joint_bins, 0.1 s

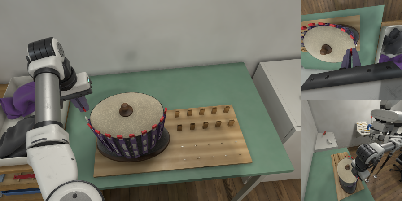R joints -79 109 91 68 66 97 1, 686 403 305, 1 -10 -99, -15 98 -10, 6. Torso joints 682. Base. Camera 258 189 868, 61 0 -79, -7 -100 -6

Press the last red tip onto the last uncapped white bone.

129 127 129 125 129 127 127 1 128 128 128 128
